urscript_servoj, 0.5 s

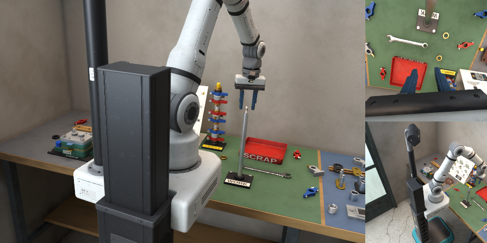R joints 13 20 116 1 44 -35, 507 -103 1063, 1 1 -100, -35 94 1, 36. Torso joints 596. Base. Camera -737 -376 1459, 86 38 -35, 41 -91 3
servoj([0.2341, 0.3562, 2.0205, 0.0215, 0.7632, -0.6087])
rq_move(171)
set_torso([0.596])
set_base([0.000, 0.000, 0.0000])

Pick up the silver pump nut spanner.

servoj([0.4202, 0.5635, 1.9841, 0.0174, 0.5924, -1.6882])
